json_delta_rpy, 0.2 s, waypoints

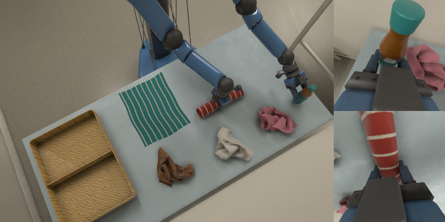R 627 -13 24, 0 0 -100, -100 0 0, 52. L 821 359 79, 84 9 -53, 11 -99 0, 52. Base. Camera 934 -429 1318, -29 11 -95, 48 88 -4

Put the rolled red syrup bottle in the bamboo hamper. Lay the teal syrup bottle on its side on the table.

{"right": {"position": {"x": 0.4, "y": 0.1, "z": 18.0}, "rotation": {"roll": 0.0, "pitch": -0.1, "yaw": 0.0}, "grip": 0.45}, "left": {"position": {"x": -0.5, "y": -0.3, "z": 19.7}, "rotation": {"roll": 0.1, "pitch": -0.3, "yaw": 0.0}, "grip": 0.45}, "base": {"forward": 0.2, "left": 0.2, "turn_left": 0.0}}
